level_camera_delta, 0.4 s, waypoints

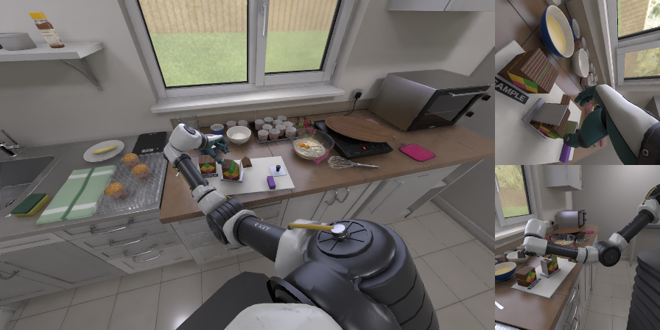R -102 482 559, 57 82 -5, 8 0 100, 67, tips 15 6 125, 23 88 125, 6 88 126, -10 41 65, -22 40 59. Base. Head -40 43. Camera 1527, 0 69 72, 100 0 0

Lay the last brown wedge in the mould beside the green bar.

R549496545500486532501t500500500i500500500m500500500r500499501l501499501 B500500500
